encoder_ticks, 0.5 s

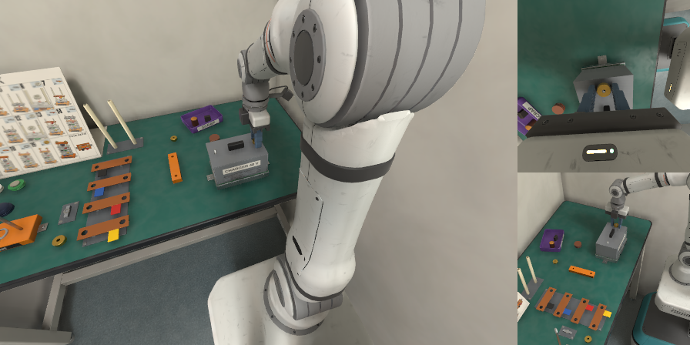R joints 5 4 116 0 60 -92, 466 -36 121, 1 0 -100, -100 4 -1, 31. Torso joints 348. Camera -4 124 555, 60 -22 -77, -34 -94 0
2105,2095,3362,2045,2731,996,31,348

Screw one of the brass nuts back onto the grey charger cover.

2105,2096,3360,2044,2734,1392,0,348
